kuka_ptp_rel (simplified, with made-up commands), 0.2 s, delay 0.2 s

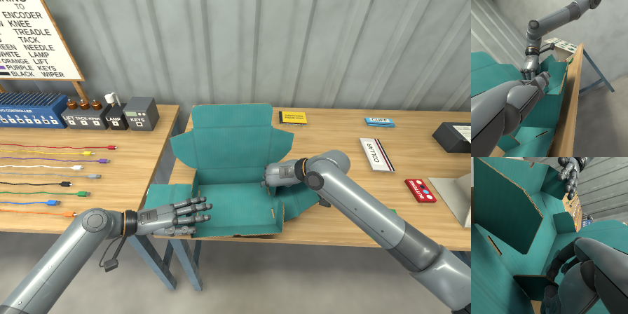R joints 17 43 -31 111 63 -51 -66, 570 -118 57, 54 7 -84, -5 100 4, 0, tips 17 35 107, 24 49 108, 6 45 63, -14 42 57. L joints -14 40 -9 121 90 -56 -64, 416 148 28, 17 -44 -88, -30 83 -47, 26, tips 58 -103 74, 33 -138 103, 6 -152 102, -22 -144 97. Torso joints 650. Base. Head 0 46. Camera 129 0 626, 70 0 -72, 0 -100 0

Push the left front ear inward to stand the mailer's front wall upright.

R: PTP_REL {A1 0.08, A2 -0.05, A3 -0.03, A4 -0.13, A5 0.04, A6 -0.01, A7 -0.04}
L: PTP_REL {A1 2.89, A2 -1.18, A3 -1.12, A4 -2.67, A5 -2.14, A6 1.69, A7 2.26}
L: GRIP(26.9)
